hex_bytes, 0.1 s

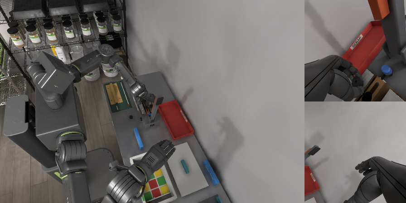R 66 635 244, 33 87 37, 57 -50 65, 81, tips 13 -10 103, 18 89 104, 3 90 105, -11 90 102, -24 88 86. L 62 1043 734, -1 100 0, -99 -1 -12, 16, tips 12 -26 104, 20 -54 105, 4 -55 105, -8 -33 49, -18 -33 44. Base. Camera 1978, 5 80 59, 100 -7 0

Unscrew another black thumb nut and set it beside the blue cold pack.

7FA7FD8008008008000008008008008008008008008008008008008008008008008057FD7D680B8027C4FAD80080080080080080080B80F7F68008008007FC7F37F6800800800
